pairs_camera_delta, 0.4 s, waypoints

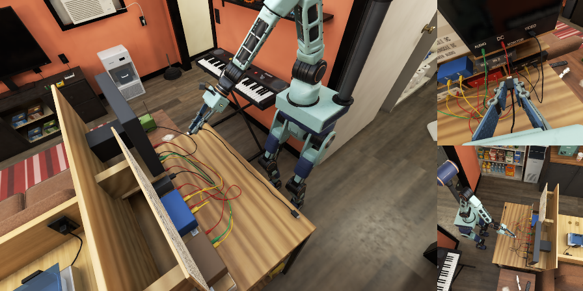R -103 -77 913, -60 74 31, -46 -63 62, 19. Base. Camera 889, -11 -66 -74

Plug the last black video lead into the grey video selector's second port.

position x=-95 y=+80 z=-38 rotation rx=-0.7 ry=-4.7 rz=-5.9 grip=-19
